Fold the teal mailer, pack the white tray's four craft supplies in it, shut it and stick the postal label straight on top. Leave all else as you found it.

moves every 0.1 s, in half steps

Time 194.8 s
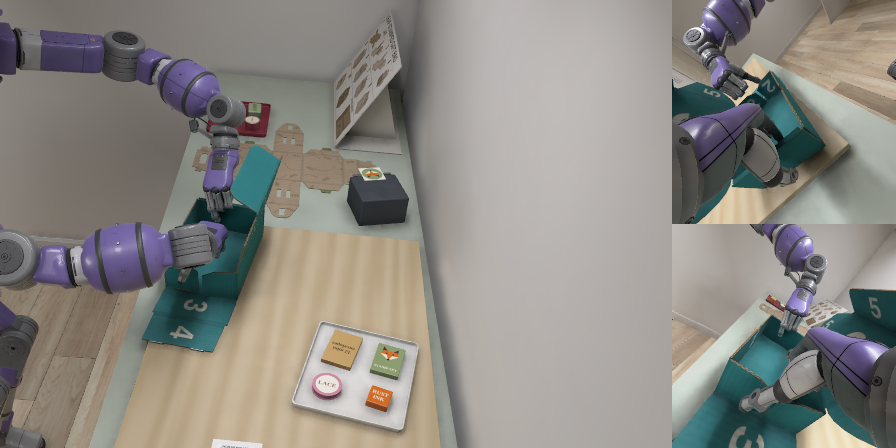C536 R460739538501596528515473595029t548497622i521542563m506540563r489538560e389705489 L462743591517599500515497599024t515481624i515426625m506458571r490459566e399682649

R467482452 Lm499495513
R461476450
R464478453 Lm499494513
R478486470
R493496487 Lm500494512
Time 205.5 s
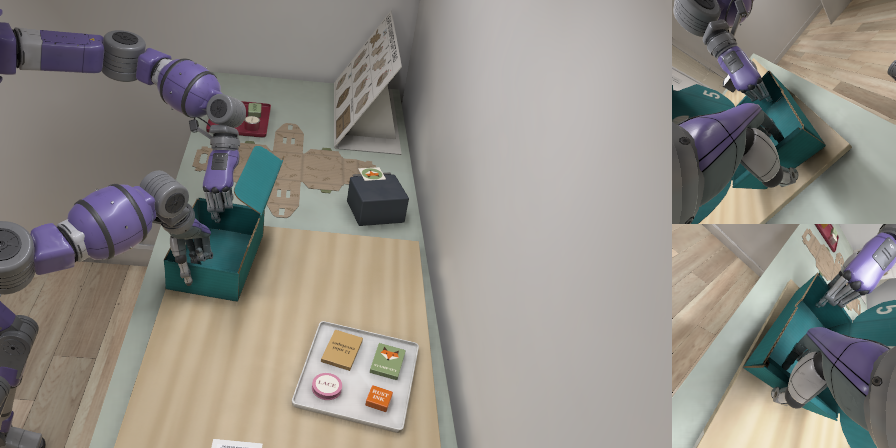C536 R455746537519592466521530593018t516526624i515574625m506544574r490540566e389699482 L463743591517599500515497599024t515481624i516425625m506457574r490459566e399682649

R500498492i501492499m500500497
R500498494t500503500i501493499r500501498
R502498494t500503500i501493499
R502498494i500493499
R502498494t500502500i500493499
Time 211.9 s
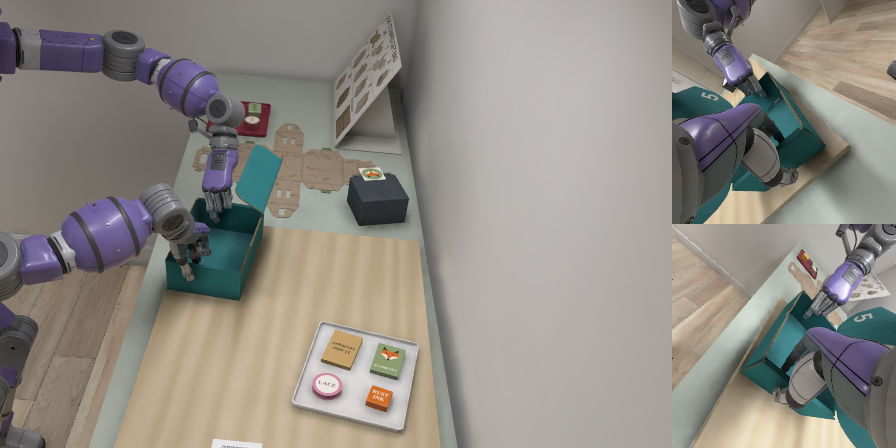C536 R455744537519597484515513598015t514527623i515569624m507545562r490543556e386700479 L462743591517599500515497599024t515481624i516425625m505458573r490459566e399682649

R511524504470508497500 Lm500496510
R510524503482504498500t501502500 Lm500496510
R506522500489502501500
R504516499i500500501
R503510499t500503499
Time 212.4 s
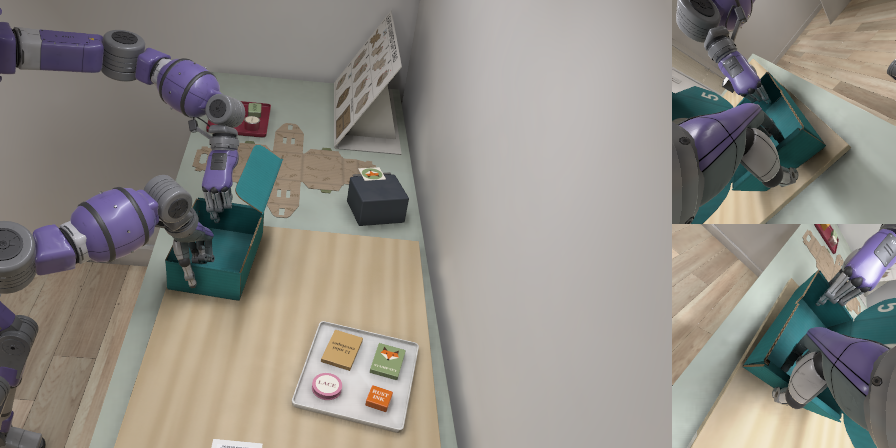C536 R456748537519593468519529594015t514527623i516568624m507545562r490543556e389699483 L462743591517599500515497599024t515481624i516425625m506457573r490459566e399682649

hold
Rt500504499
Rt501503500i500496500m500498512r500497509
Rt502517496i502483495m500498509r500497507
R503504497t504529490i504471489m500500504r500499503
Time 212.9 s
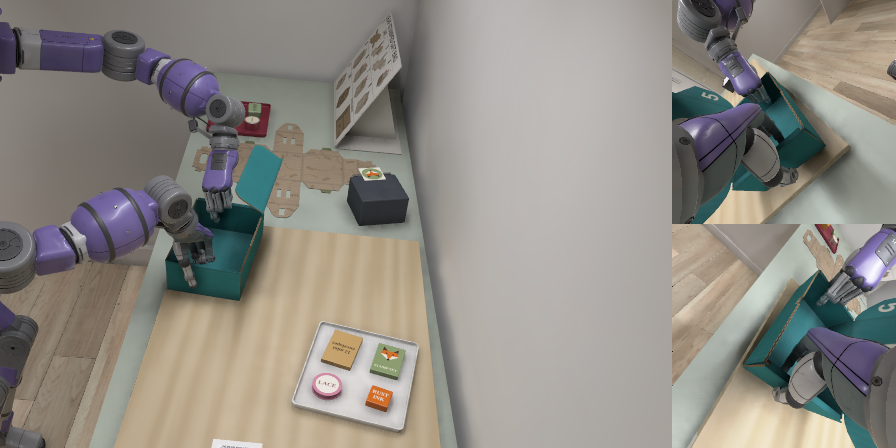C536 R456748537519593468519529594012t514528623i515567624m507543571r490540563e389699483 L462743591517599500515497599024t515481624i516425625m506457573r490459566e399682649

R502504494t505533486i506467486m500500497r500500497
R502502494t505534486i506468486
R501502496i506470486m500500497r500500497
R501500498t504533485i503481491m500500497r500501497 Lm500496510
Ri503483492m500500497
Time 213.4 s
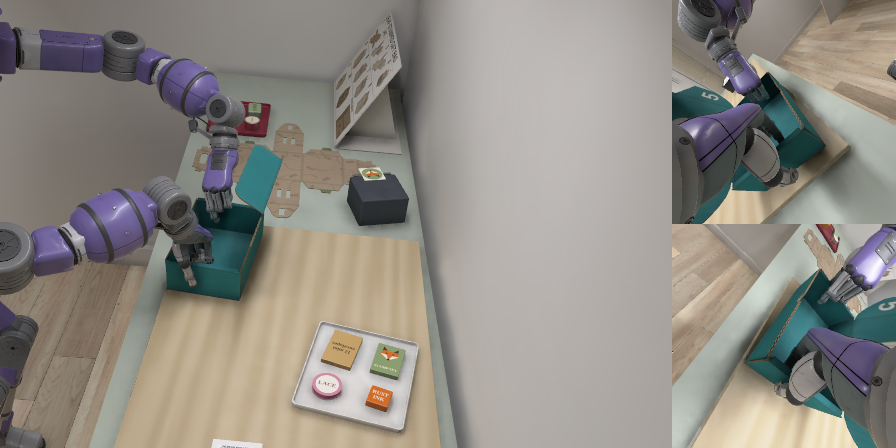C536 R456748535519593467519529594000t515535622i518553621m507544567r490542559e388699483 L462743591517599500515497599024t515481624i516425625m506457573r490459566e399682649

R501502496i503482491m500500497r500501498
Ri502480490m500500497r500501498
R501502496
Rt505531484m500500497
R501502496 Lm499496509
hold
R501502496
hold
Lm500496510
R501504496
R501510496
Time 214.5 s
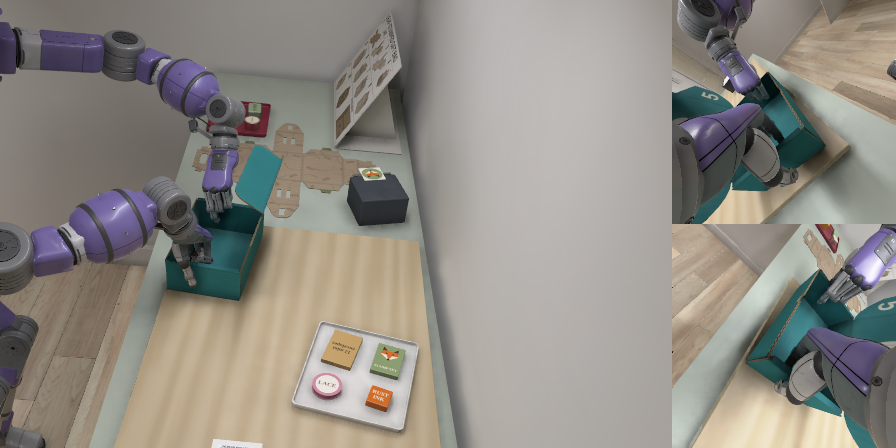C536 R456748535519593468519529594000t515536622i517555622m506546565r490543556e388699482 L462743591517599500515497599025t515481624i516425625m507457573r490459566e399682649

R501516496
R501522496
R501528496
Rt506531484i503481491
Rt505530486i504478488
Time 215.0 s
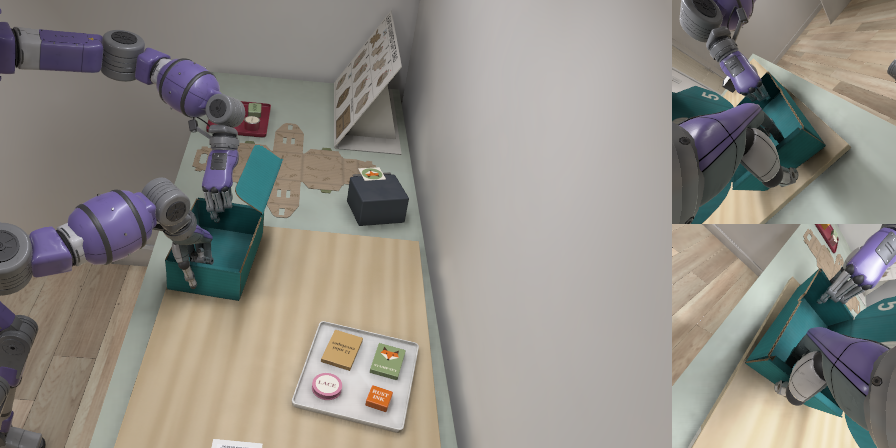C536 R456748535520593468520528594000t515535622i517553622m506546563r490543556e388700482 L462743591517598500515497599025t515481624i516425625m507457574r490459566e399682649

Lm499497510
hold
R500526494
R500530494 Lm499497510
R500536494
hold
Ri504480490 Lm499497509
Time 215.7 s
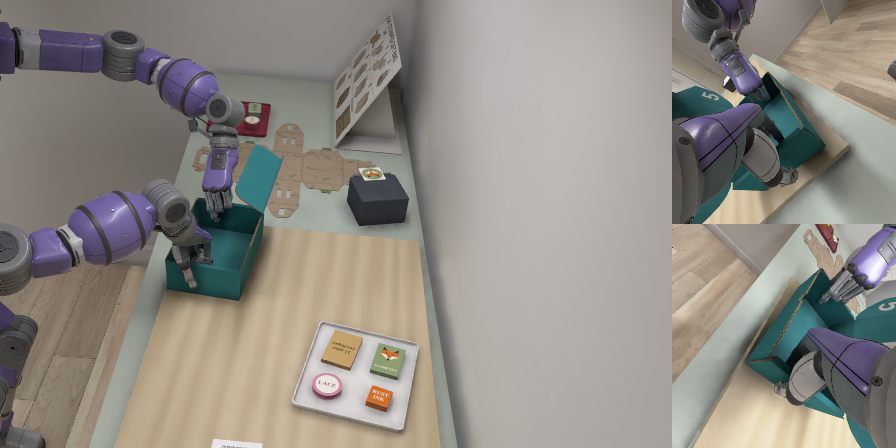C536 R456749536521593468520528594000t514534623i517552621m507545562r490543556e388700482 L462743591517598500515497599025t515481624i516425625m506457574r490459566e399682649

hold
R500532492
R500530492t503523491i503485493
R500520492t501509498i501495498
R500508492t500499500i500501500e500494494
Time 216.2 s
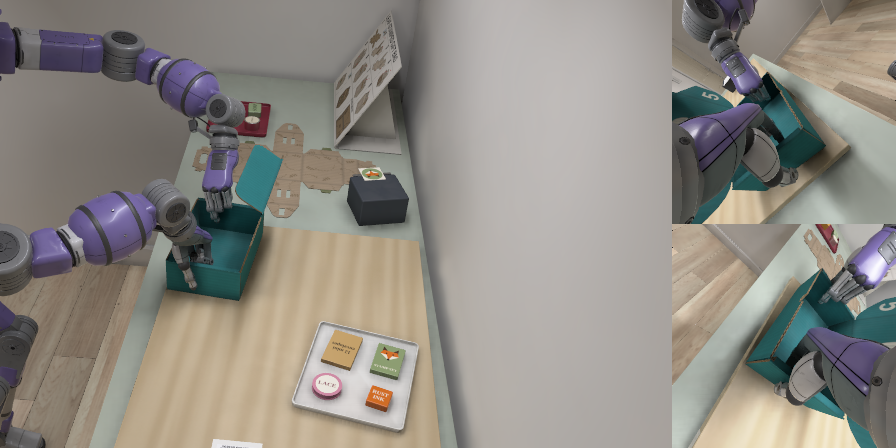C536 R456749536520593468519528594001t514533623i517552621m507545563r490543556e388700482 L462743591517599500515497599025t515481624i516425625m506457574r490459566e399682649

R501500496501500503500 Lm499497509
R502492501504500501500t500499499i500501500
R501482503515498500500t501498499i500502500 Lm500498509
R497474501524494503500t500493500i499507501m500500502r500499501
R494472479534492506500t501487501i499516504m500499505r500499505
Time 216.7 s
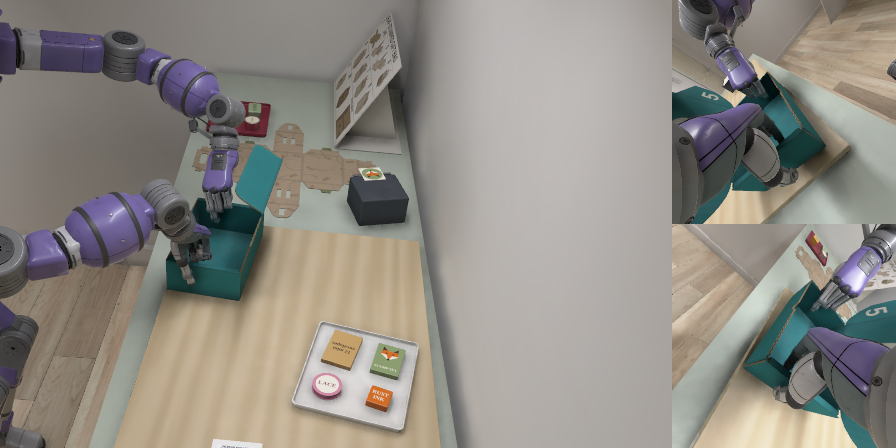C536 R455745536519596480516517597010t514527623i517559622m507545564r490542557e387699480 L462743591517599500515497599024t515481624i516425625m506457573r490459566e399682649

R494472458535494509500i499515504m500499504r500499505 L501520504
R502486453523496507500t501494501i499510502m500499506r500499505 L503508518501498503500
R509500465511498504500i499505501m500500506r500499505 L504496528501494503500m500497509
R508506473503496503500m500500506r500499504 L496498520501492503500m500498507
R504504472499494502500t500501500r500499503 L487504500501490503500m500498504
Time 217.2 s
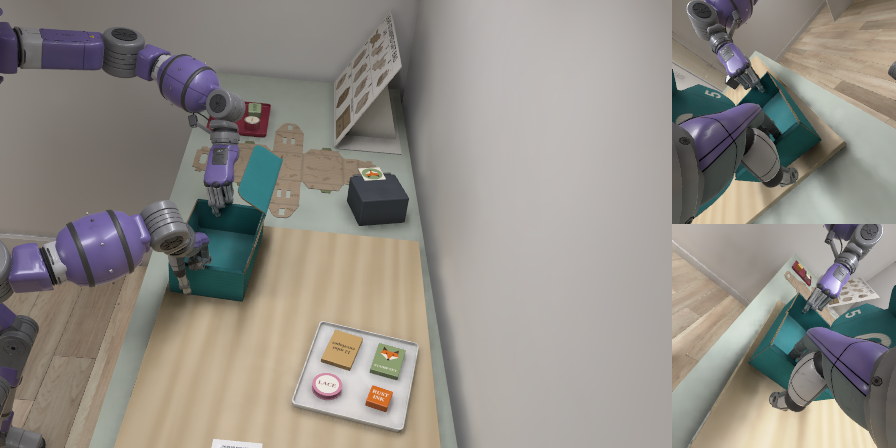C536 R455742528515599495511503599028t515519624i515579626m507544573r490541565e383700475 L462741594516599501511497599026t515481624i516425625m506455581r490459566e398681652

R501504471500490500500 L479506481502490501500i499501500m500499502
R501504469500490500500i500493499 L476506478502490501500
R501506471498490499500 L474506477500490500500m500501500e494490513
R501504475497492501500i501492499 L477506480499490502500m500501499
R501504484497494501500i501491499 L485506489i500503500m500501498
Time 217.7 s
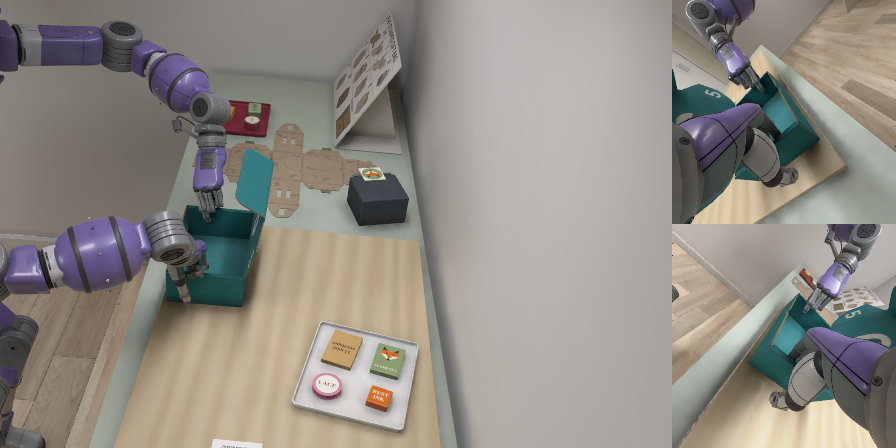C536 R456742522516599497503503600026t515519624i514578625m507544574r490540566e383699474 L456741588516599503502497600027t515481624i514423625m506455581r490459566e396679655

Rm499500501 L493506496m500501498
Ri501491499 Li501504500m499501498
Ri501490499 Li501505500m499501497
Lm500501497
Ri501490499 Lm500501497
Ri501490499 Li500505499m501501497 B501498501
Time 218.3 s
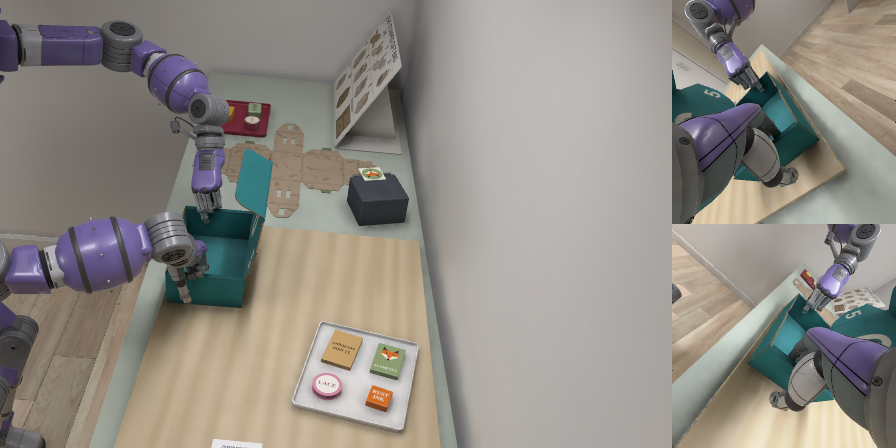C536 R456742522516599497502503600026t515519624i515577626m506543574r490540566e383698474 L456742588516599503502497600025t515481624i515424626m506457577r490459566e396679655

Ri501489498 Li500506499m500500498 B501497503
Li501506499 B502496504
B502495504
Rm501500501 Li501506499 B503494505
Ri501490499 Li500507499 B503493506
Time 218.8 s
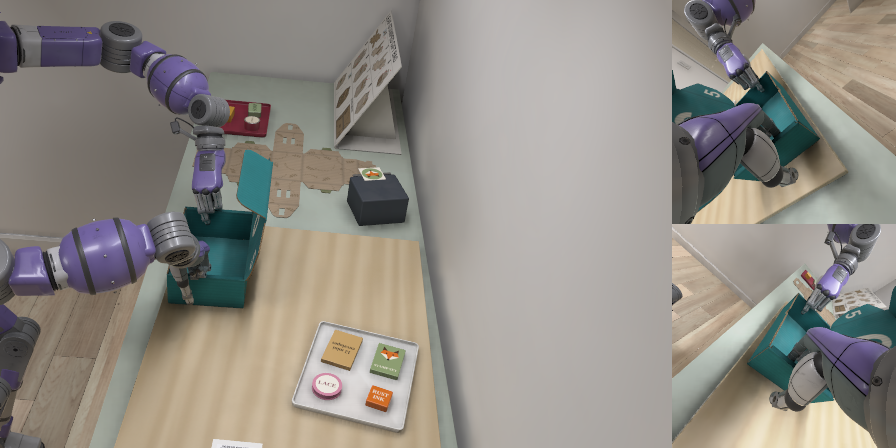C536 R457742521516599497501503600025t515519624i515575625m506543574r490540566e385698473 L456742587516599503501497600025t515481624i515424625m506457575r490459566e396679654

B503492507
Li500508499 B504491508
B504491508
Li501509499 B504490509
Rm499501500 B504490509
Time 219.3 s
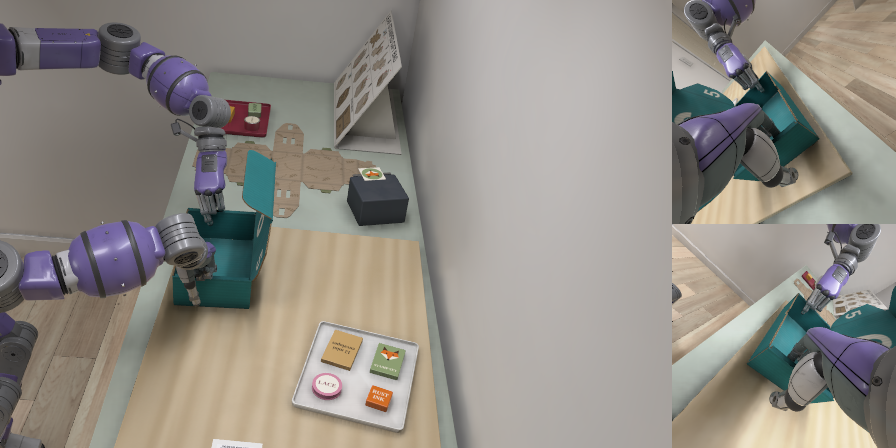C536 R460742521516599498499503600024t515519624i515574626m507543575r490540566e389698470 L458742587515599503499497600025t515481624i515424625m506457575r490459566e395679652

Ri500490498 B505490509
Li501509499 B505489509
Li501510499 B504489509
B504490509
R500504494 B504491508
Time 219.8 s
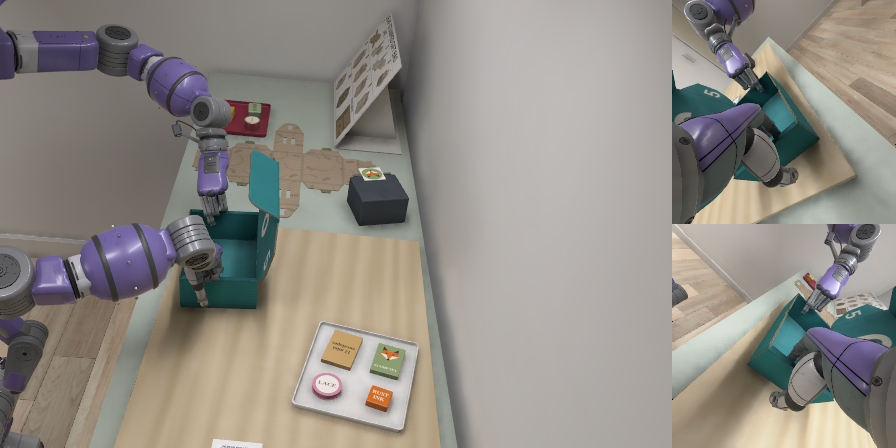C536 R464742520516599498495503600025t515519624i515574625m506544574r490540566e395698468 L459742586515599504495497600025t515481624i515425625m506457575r490459566e395679649

Li501510499 B504491508
Ri501491498m500500501 B504491507
B503492507
Ri501491499m500499501 B503493506
Rm500499500 Li501510499 B502494505
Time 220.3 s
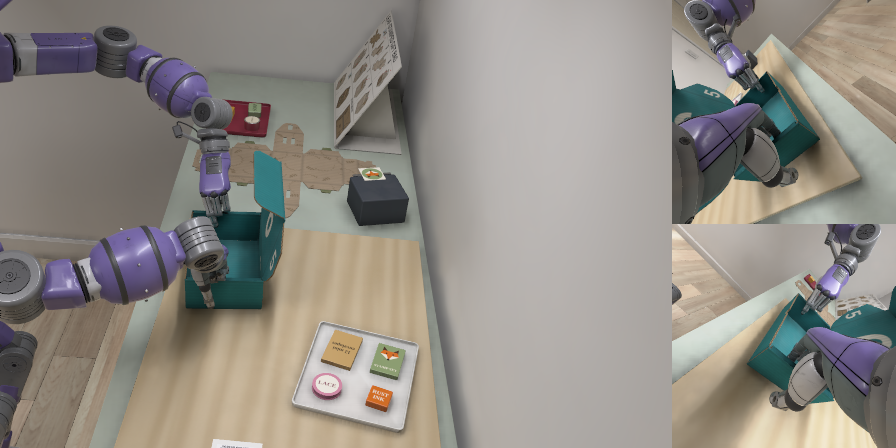C536 R466742520516599499492503600025t515519624i515574625m506544575r490540566e399698465 L460742585515599504492497600025t515481624i515425626m506457575r490459566e394679647

B502496504
B501497503
Li500510498 B501498502
hold
B501499501
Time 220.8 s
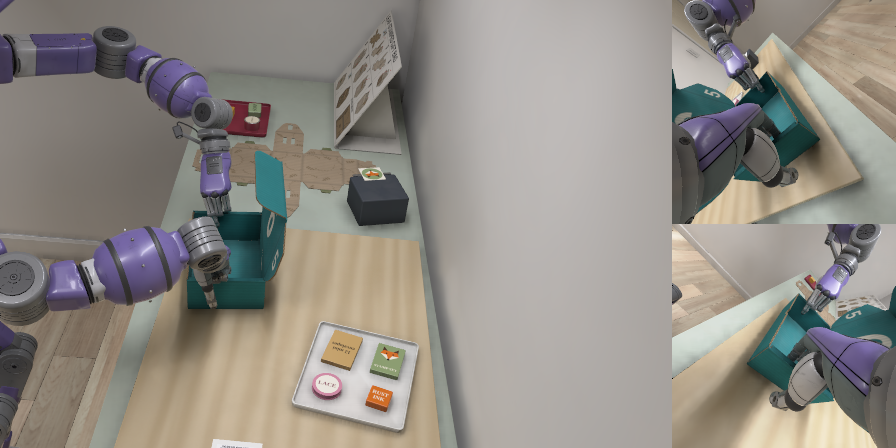C536 R467742520516599499491503600024t515519624i515574626m506543574r490540566e400698465 L461742585515599504492497600025t515481624i515425626m506457575r490459566e394679646

Ri500491498 Li501511498 B501498501
B501497502
B501497503
B502496504
Rm500501500 B502494505
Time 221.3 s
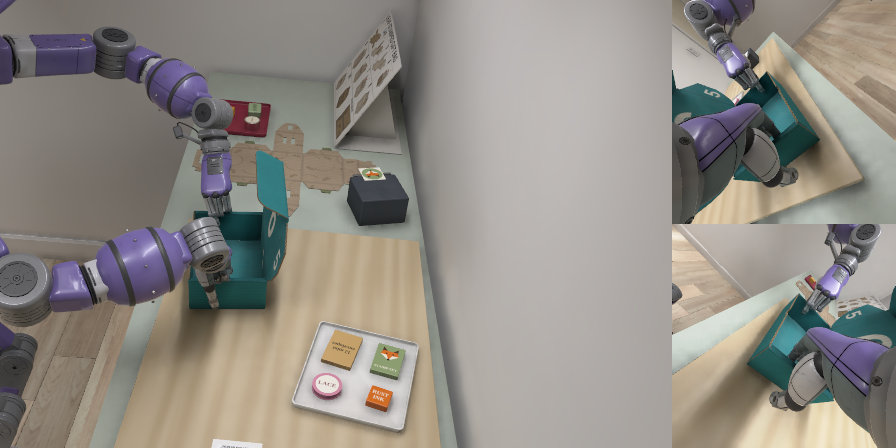C536 R468742520516599499491503600024t515519624i515574625m506543574r490540566e402699464 L461742585515599504491497600025t515481624i515426625m506457575r490459566e394679645

B503493506
Li501510499 B503493507
B504492507
L502502507 B504491507
B504490508
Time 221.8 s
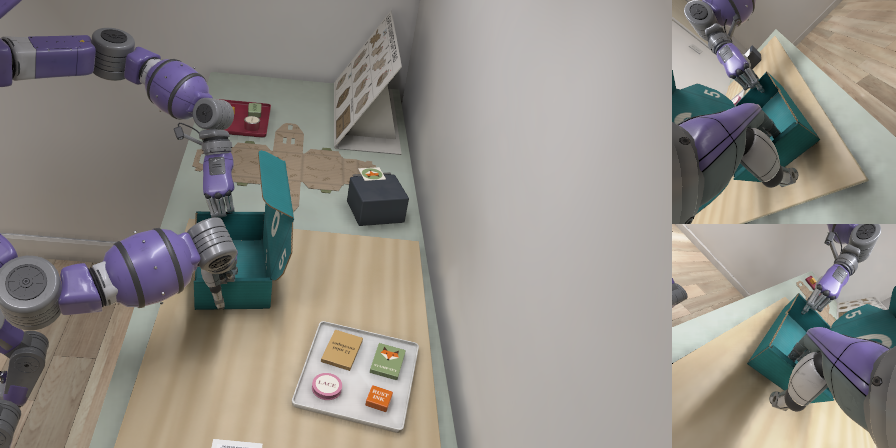C536 R471742520516599499488503599025t515519624i515575625m506544574r490540566e406699462 L462742585515599505488497599025t515481624i515426626m506457575r490459566e394679643

B504490509
Rm500499501 B504490509
B504490509
Ri501490499 B505490509
Li502510498 B505490509
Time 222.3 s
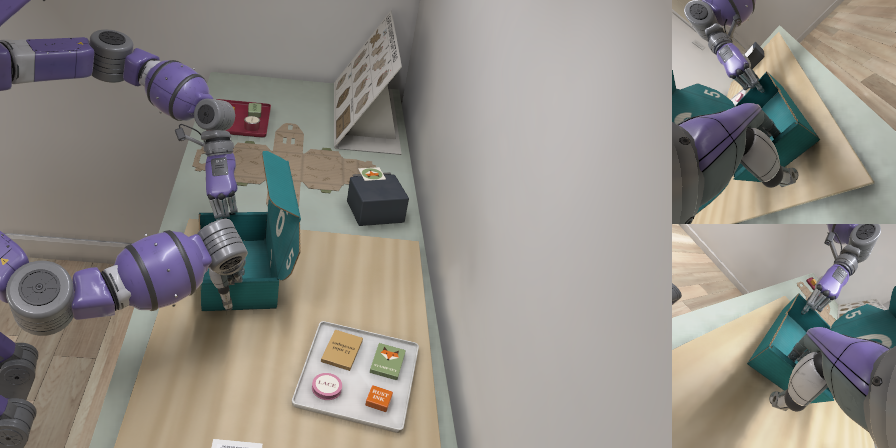C536 R475742519516599500485503599025t515519624i515575625m506543575r490540566e411698460 L464742584515599505485497599025t515481624i515426626m506457575r490459566e394679641

B504490509
Ri501489498 B504490508
B504490508
B504491507
Rm500501500 Li500510498 B503492507
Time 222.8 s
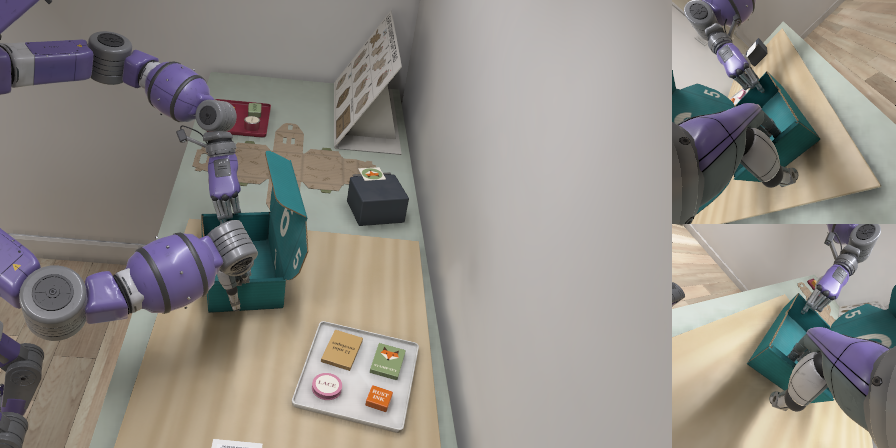C536 R478742519516599500482503598024t515519624i515575625m506543574r490540566e416698458 L466742583515599506482497598024t515481624i516426625m506457575r490459566e393679638

B503493507
B503494506
B502494505
Li501509499 B502495503
R502504494498502499500 B501497503
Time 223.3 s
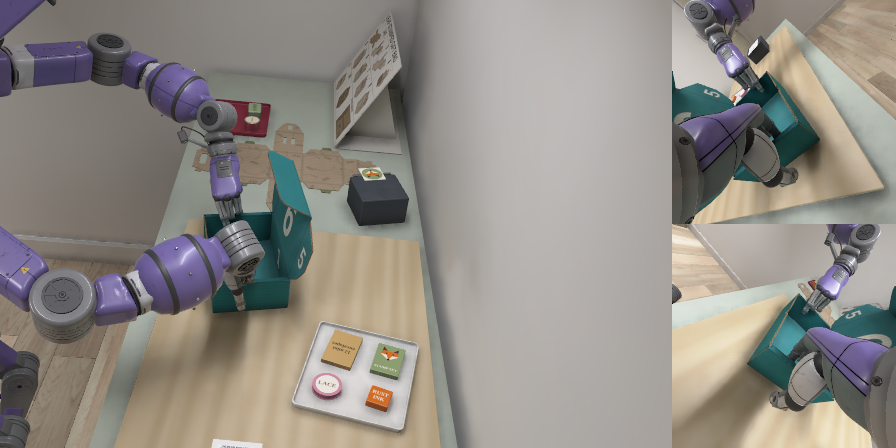C536 R480742519516599501480503598025t515519624i515575625m506544574r490540566e420699457 L466742583515599506480497598024t515481624i515426625m506457575r490459566e393679636

Rm500500501 B501498502
hold
hold
R504504495 B501499501
B501498502
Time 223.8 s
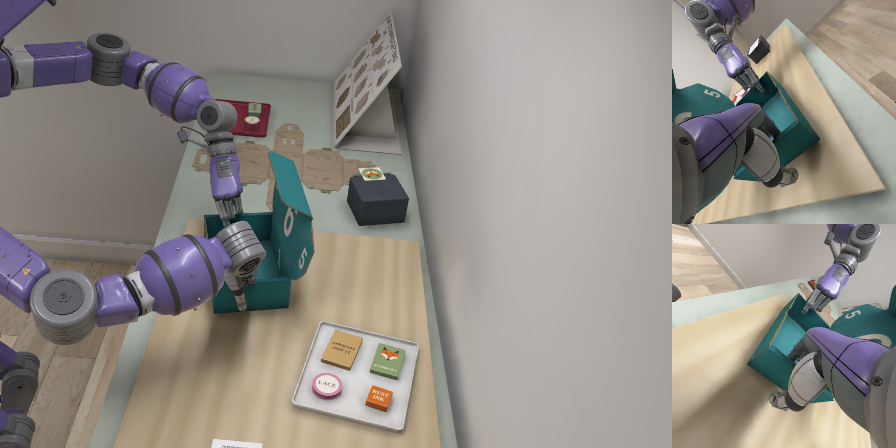C536 R481742519516599501480503598025t515519624i515574625m506544574r490540566e420699456 L467742583515599506480497598025t515481624i515425625m506457575r490459566e393679636

Li500510498 B502496503
B502495504
B502494505
Li501510499 B503493506
Li501510499 B503492507
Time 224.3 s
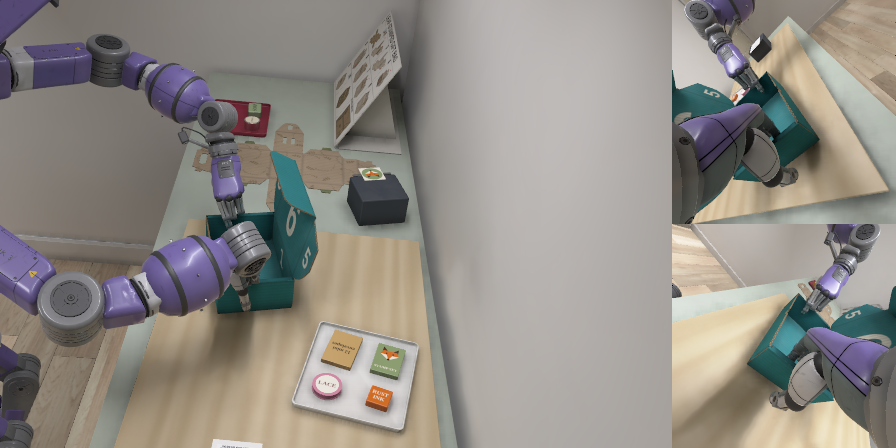C536 R483742519516599501479503598025t515519624i515574625m506544574r490540566e423699456 L467742583515599506478497598025t515481624i514425625m506457575r490459566e393679635

B504492508
B504491508
B504490508
B504490508
B504490509
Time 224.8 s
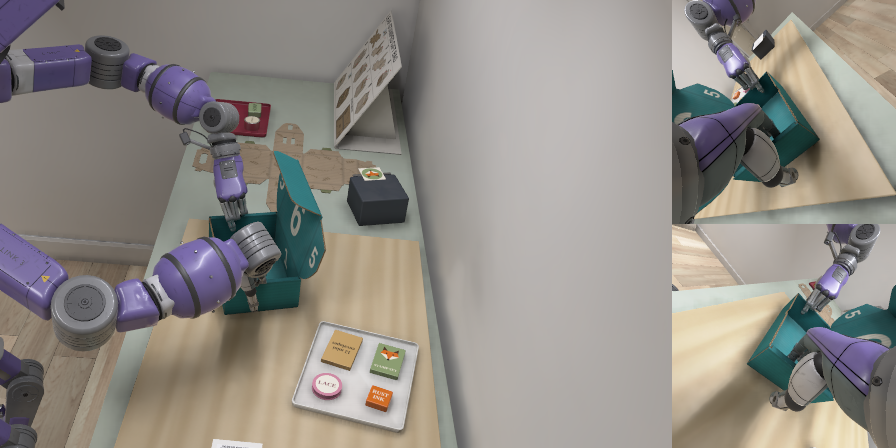C536 R486742519516599502476502597025t515519624i515574625m506544574r490540566e428699454 L469742582514599507476497597025t515481624i514425625m506457575r490459566e393679632

Li502511498 B504490509
B504490509
B505490509
B505490509
B504490508
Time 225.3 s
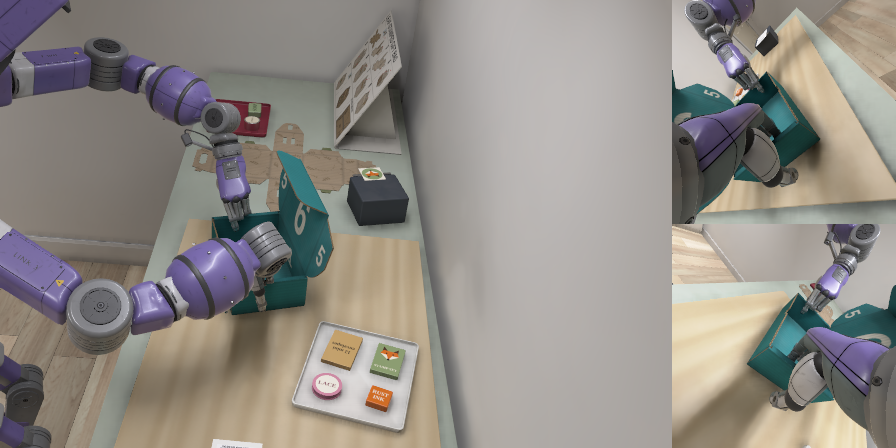C536 R490742520516599502473502596025t515519624i515574625m506544574r490540566e434699453 L471742582514599507472497596024t515481624i516426625m506457575r490459566e393679630

B503491508
B503492507
Li500510499 B504492507
B503493506
B503494505
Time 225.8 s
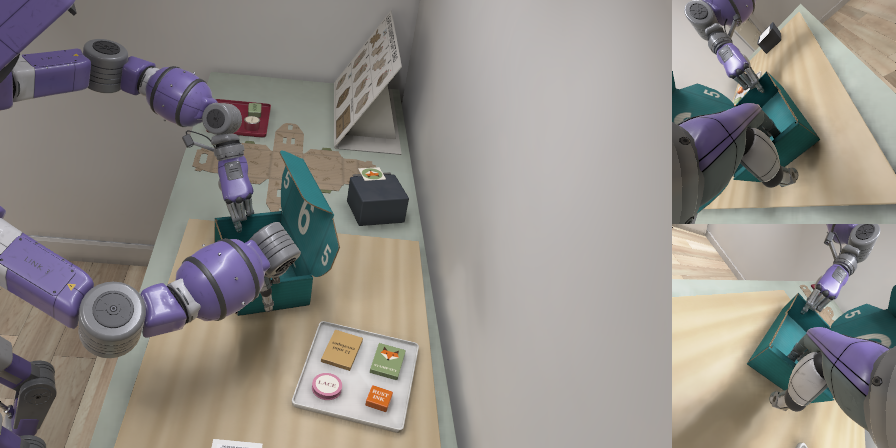C536 R493742520516599503470502595025t515519624i515574625m506544574r490540566e439699452 L472742582514599507470497595024t515481624i515426626m506457575r490459566e393679627

B502495504
B502496503
Rm499500500 B501497503
hold
Ri501489498 Li501510498
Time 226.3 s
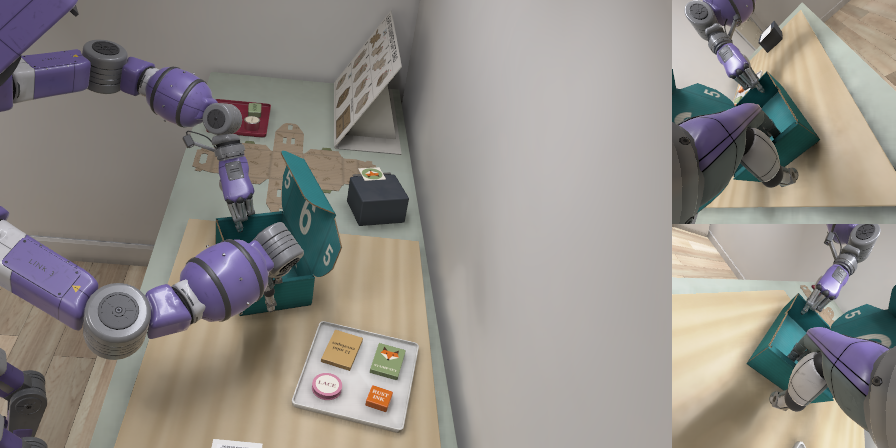C536 R494742520516599503469502595025t515519624i515574625m506544574r490540566e441699451 L472742582514599508469497595025t515481624i515426626m506457574r490459566e393679626

B500499500
B501498502
B502497503
Rm501500501 B502496504
B502494505
